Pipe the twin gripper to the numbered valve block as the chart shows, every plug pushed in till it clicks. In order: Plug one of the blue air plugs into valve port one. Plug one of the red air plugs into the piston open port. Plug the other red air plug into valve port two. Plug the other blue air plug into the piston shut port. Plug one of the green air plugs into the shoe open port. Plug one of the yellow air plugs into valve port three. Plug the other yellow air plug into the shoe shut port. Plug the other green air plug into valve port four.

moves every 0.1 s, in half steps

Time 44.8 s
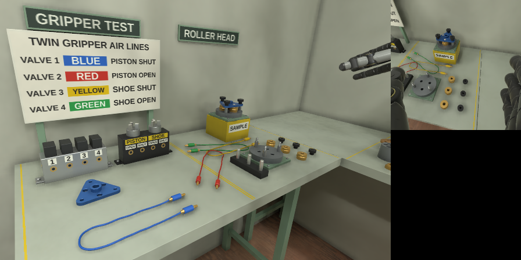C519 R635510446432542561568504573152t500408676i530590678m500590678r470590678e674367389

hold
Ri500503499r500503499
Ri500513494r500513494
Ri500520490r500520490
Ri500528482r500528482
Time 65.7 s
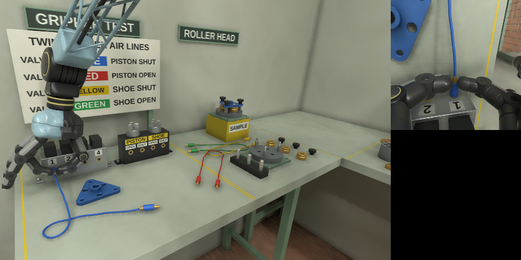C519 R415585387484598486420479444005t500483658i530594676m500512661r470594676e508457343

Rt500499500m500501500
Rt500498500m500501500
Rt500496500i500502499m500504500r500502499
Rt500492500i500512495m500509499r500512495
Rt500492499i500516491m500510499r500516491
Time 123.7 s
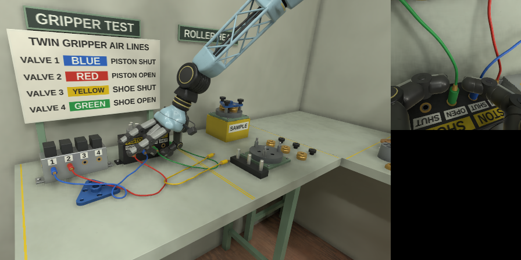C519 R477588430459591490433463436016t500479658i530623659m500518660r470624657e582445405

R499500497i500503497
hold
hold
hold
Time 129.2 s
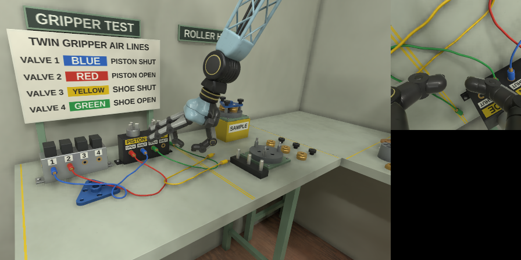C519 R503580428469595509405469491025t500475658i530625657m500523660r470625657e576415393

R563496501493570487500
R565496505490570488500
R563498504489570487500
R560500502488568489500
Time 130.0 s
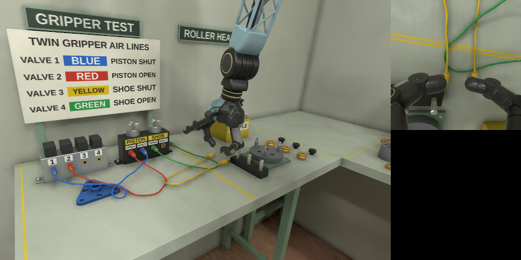C519 R528580429487598513433482572025t500475658i530625657m500523660r470625657e562406381

R534524500496518498500
R522526500
R511514501
hold
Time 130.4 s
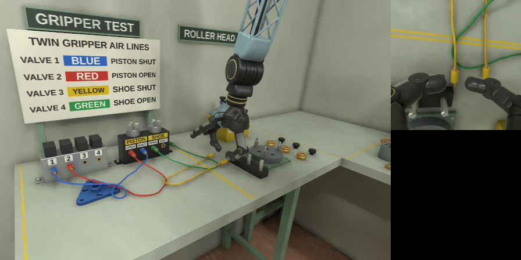C519 R532584429488598513436483575025t500475658i530625657m500523660r470625657e563408383

R499498497
hold
hold
R500500500
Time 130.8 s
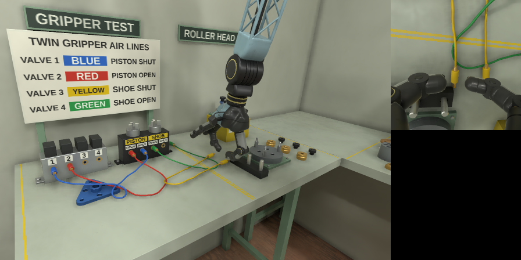C519 R532584429488598513436483575025t500475658i530625657m500523660r470625657e563408383

R501500503
hold
hold
hold
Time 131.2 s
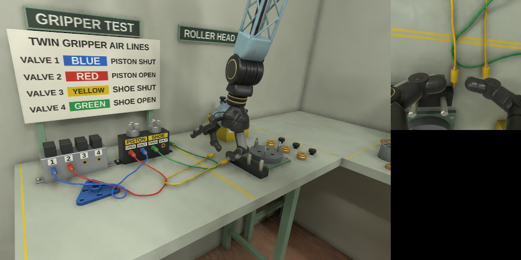C519 R532584429488598513436483575025t500475658i530625657m500523660r470625657e563408383

R499510502
R499522502501502498500
R496532503
R494532499
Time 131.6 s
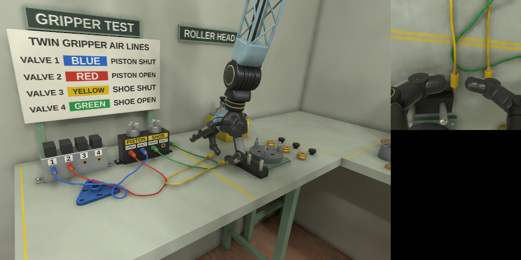C519 R532588430489599513437483576025t500475658i530625657m500523660r470625657e561412384

R496528500
R496524500
R498520504
R500514504
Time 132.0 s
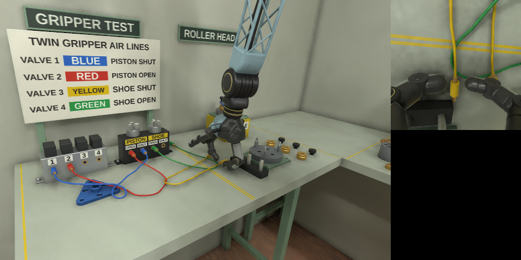C519 R531593430489599513437483576025t500475658i530625657m500523660r470625657e559417386

R503508504
hold
hold
hold
R500498500
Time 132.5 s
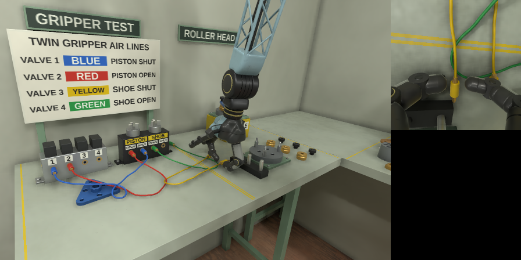C519 R531594430489599513437483576024t500475658i530625657m500523660r470625657e560418386

R500496500t500501501m500498500
Rt500505500m500495500
Rm500495500
Rm500495500
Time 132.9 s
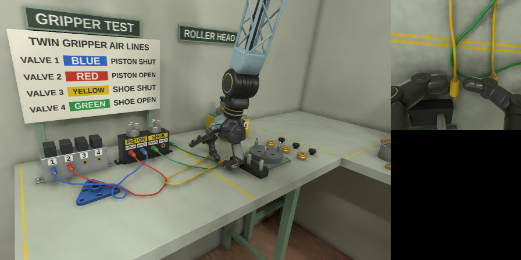C519 R531593430489599513437483575017t500479658i530625657m500519660r470625657e560417386

Rt500503500m500495500
Rt500503500m500495500
Rt500503500m500495500
Rt500504500m500495500
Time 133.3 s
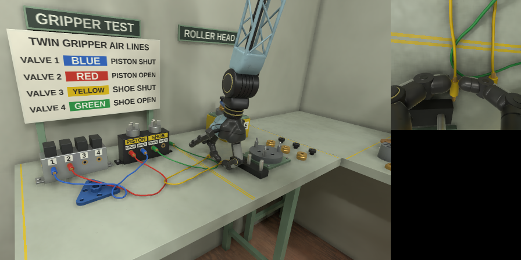C519 R531593430489599513437483575008t500482658i530625657m500513660r470625657e560417386

Rt500504500m500495500
Rt500500499m500499499
Rt500502498i500498502m500495497r500498502
Ri500495504m500495496r500497503
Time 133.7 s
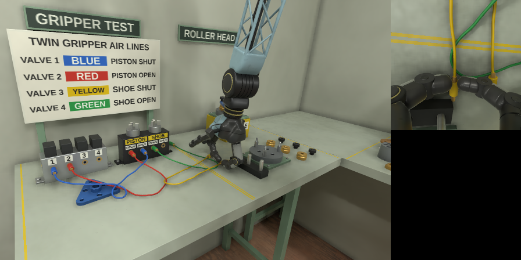C519 R531593430489599513437483575006t500482658i530624658m500512660r470624657e560417386

Rt500504498i500494505m500494497r500496503
Ri500494505m500493497r500496503
Rt500505498i500493505r500496503
Ri500492506m500492496r500492506
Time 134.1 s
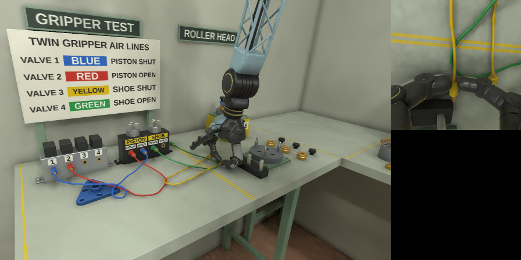C519 R531593430489599513437483575006t500483658i530616664m500512660r470619662e560417386

R500498500t500506497i500492506m500491495
R500494500i500492505m500490495r500492506
R500488500t500507496i500492505r500492505
R500480500i500492505m500489494r500492505
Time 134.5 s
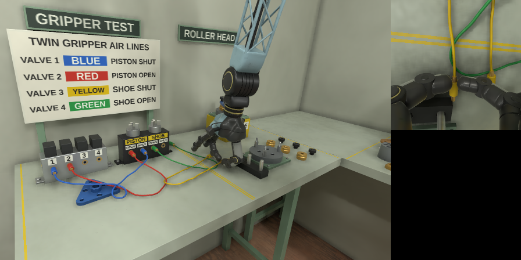C519 R531592430489599513437483575006t500483658i530606670m500512660r470609669e560416385

R500476500i500492505r500492505
R500482500i500493504r500492505
Rr500492504
hold
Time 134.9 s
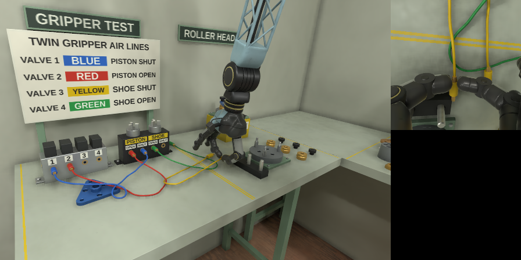C519 R531589430489599513437483575006t500483658i530599675m500512660r470599674e560413384

Ri500497501r500496502
R500496500r500496502
R493482496
R484466492502496501500i500498501
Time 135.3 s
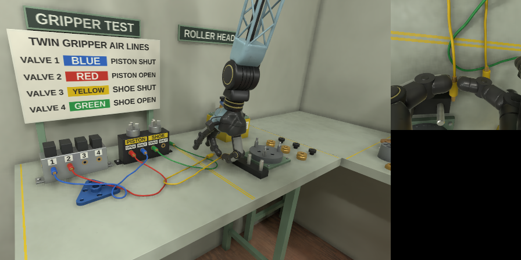C519 R530587430489598513437483575006t500483658i530596676m500512660r470595676e560412384

R462464482504484502500
R442470472504470505500
R425482463503460504500
R415488460504456502500t500509495m500487492
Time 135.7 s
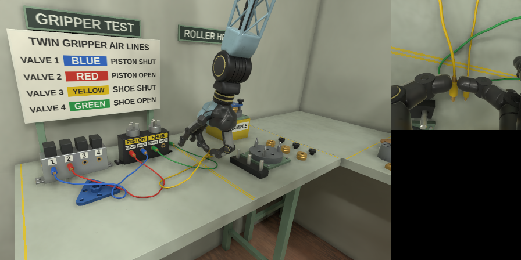C519 R518581424484598513422479559006t500483658i530595677m500512660r470595677e559407380

R408494456502454501500t500510494m500484491
R409498455503454504500t500511493m500482489
R412500457504454513500t500513493m500480488
R412500456507454522500t500514491m500478486
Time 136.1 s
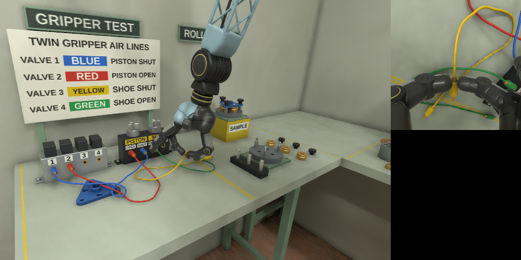C519 R498581415475596510408474529005t500483659i530595677m500511660r470595677e555409379

R414502457506454523500m500478485
R410502456505452521500t500515490
R409502457502452517500
R411502458499454515500
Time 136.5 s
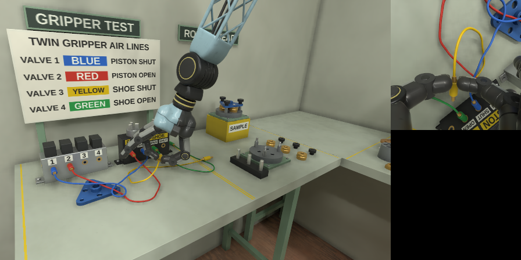C519 R479581405462592502408462496005t500483659i530595677m500511660r470595677e560416386

R411502458499454515500
R411502458497454514500
R410502456497454514500
R411502458495454513500e516586535
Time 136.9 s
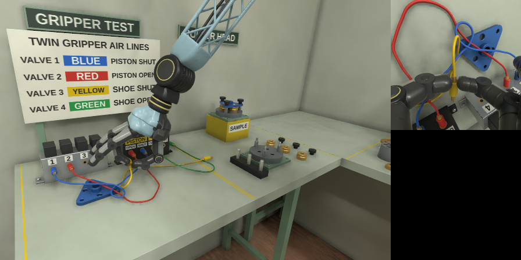C519 R460581396456589487418454466005t500483659i530595677m500511660r470595677e564429393

R414502462495454513500e505594530
R416504470494458512500e500596522
R420508481494470511500e484588510
R426514495496480507500e471582499
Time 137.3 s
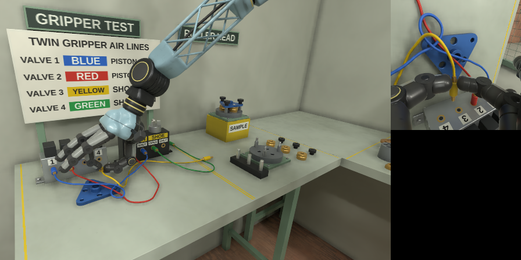C519 R443583390456585472432448448005t500483659i530595677m500511660r470595677e562447397

R442514512498490504500
R463514524
R483506520t500514491i500499500m500480487
Rt500510493i500498501m500485491r500498501
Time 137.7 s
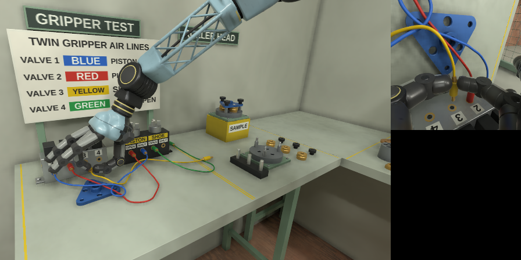C519 R436585394456585470434447446005t500483659i530594677m500511660r470595677e557457395

Rt500507495i500498501m500489494r500497501
Ri500499500r500499500
Ri500500499
R497498505500502500500i500501499
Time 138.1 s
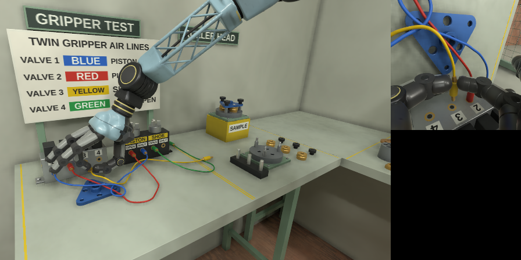C519 R436585394456585471434447446005t500482658i530592677m500511661r470593677e558457396

R494496511498502499500
R495494513
R495496513
R493498510
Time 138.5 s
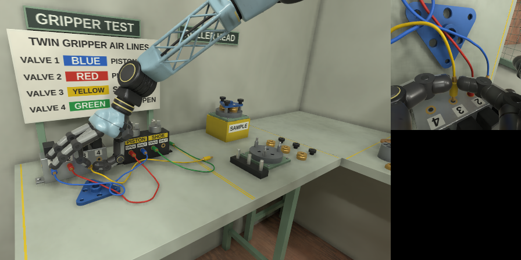C519 R435584397456585470434447447005t500482658i530593676m500511661r470593677e557458395

R493502505
R494506503
R495506502
R495504502
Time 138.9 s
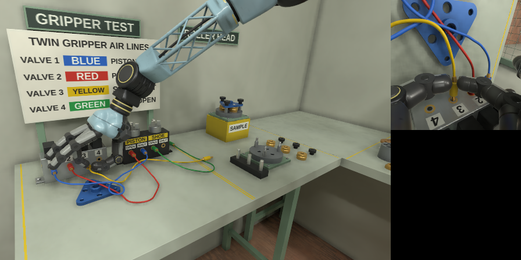C519 R434585397456585470434447447005t500482658i530593676m500511661r470593677e556460395

R496502503
R495500504
R495498506
R495498506t500508495i500501500m500488493r500501499
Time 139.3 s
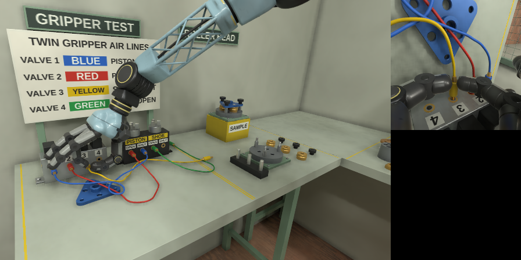C519 R433585398456585470434447447005t500482658i530593676m500511661r470593677e555461394

R495496506t500510495m500486492
Rt500511493m500484490
Rt500512493m500482489r500501500
Rt500514491m500480487
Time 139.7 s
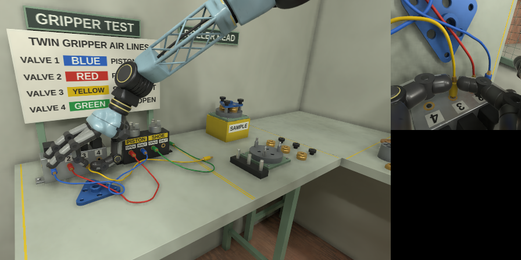C519 R433585399456585470434447447005t500482659i530595676m500511660r470595676e555461394

Rt500515490m500478485
Rt500512493m500483490
Rt500504498m500494497
Rt500499500m500501500
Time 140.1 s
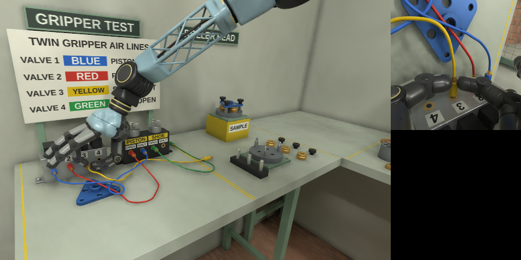C519 R433585399456585470434447447005t500482659i530594676m500511661r470595676e555461394

R498498499
Rt500498500
R500500500m500502500
Rt500496500m500504500
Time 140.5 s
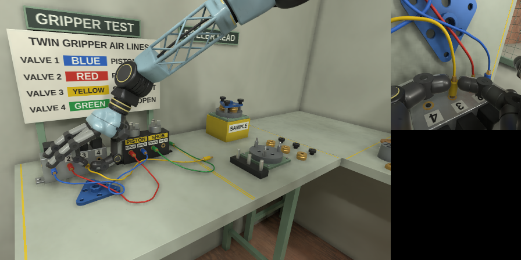C519 R433585399456585470434447447008t500481659i530594676m500513661r470595676e555461394

R503502495507500499500t500495500i500510495m500507500r500510495
R505502491517500498500t500497500i500517491r500519490
R502506488522498498500t500500499i500520488m500503500r500520488
R500510491522498496500i500516489r500516489
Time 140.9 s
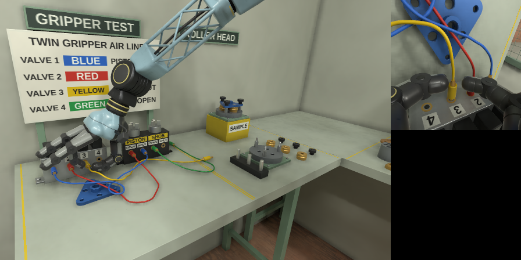C519 R433586397457588479433454441017t500478658i530612667m500518661r470613666e552455392

R499514493522498496500i500514489r500512491
R496510495520498497500t500501500i500510492r500509493
R497506496514498498500r500506495
hold
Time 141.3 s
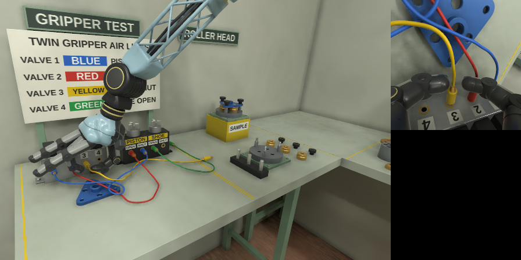C519 R433588396459591489434462435016t500479658i530623658m500518661r470624658e545448386

Ri500502499
Rr500502498
hold
hold
hold
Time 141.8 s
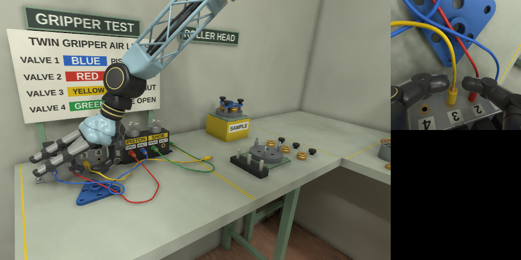C519 R433588397459591490434463435016t500479658i530625657m500518661r470623659e545447386

hold
R499500497
hold
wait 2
R502496501
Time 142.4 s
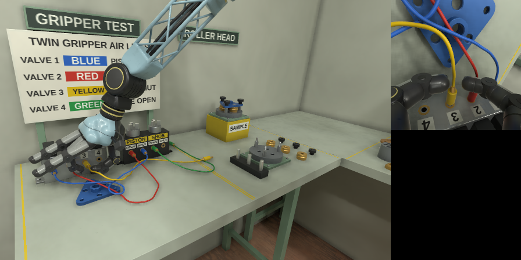C519 R433588396459591490434463435016t500479658i530625657m500518661r470623659e544447385

R503494504498502499500t500502500m500498500r500502498
Rt500505500m500494500
R502498501
Rt500504500m500494500
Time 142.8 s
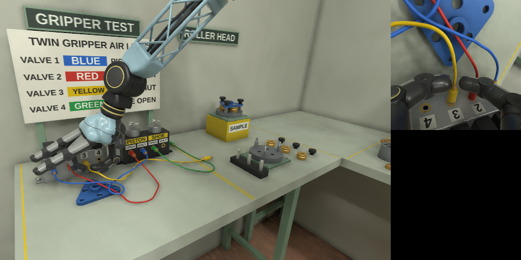C519 R433587397459591489433462436008t500482658i530625657m500514661r470622659e545447386

Rt500504500m500494499
Rt500504500m500494500
Rt500500499m500497498
Rt500504498i500497503m500492496r500499500
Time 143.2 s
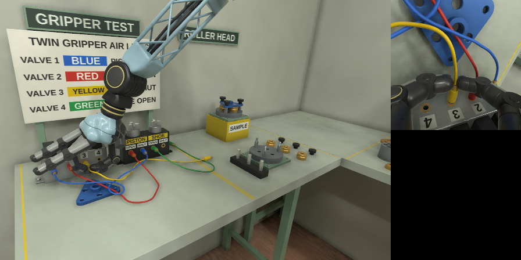C519 R433587397459591489433462436003t500484658i530625657m500510661r470622659e545447386

Rt500507496i500493506m500489493r500495504
Ri500492506r500492506
Ri500492506r500493505
Rt500505498i500492506m500492496r500495503
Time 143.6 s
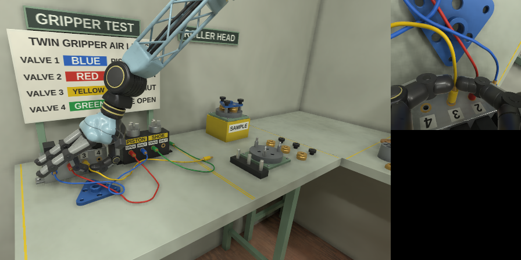C519 R433587397459591489433462436001t500485658i530616664m500509660r470608670e545447386

R500500500i500492505r500499501
Ri500492505
R497500501i500492505r500503498
R494500503i500492505
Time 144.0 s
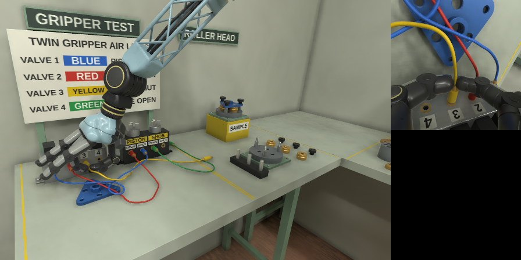C519 R433587397459591489433462436001t500485658i530606670m500509660r470607671e545447386

R493500505t500505497i500492505m500491495
R493498510t500506497i500492504m500489494
R492498511t500507496m500487493
R491498513t500508496i500496502m500486492
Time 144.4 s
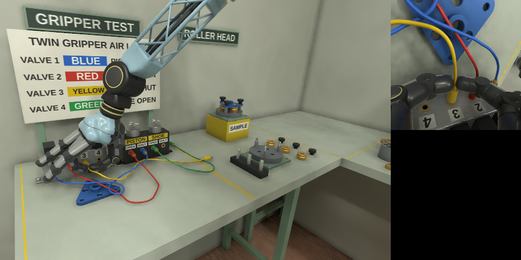C519 R432587397459591489433462436001t500485657i530597675m500509660r470605672e544448386

R488498514t500509495i500497501m500484491
R487498516t500510494m500483489
R490498515
R491496513
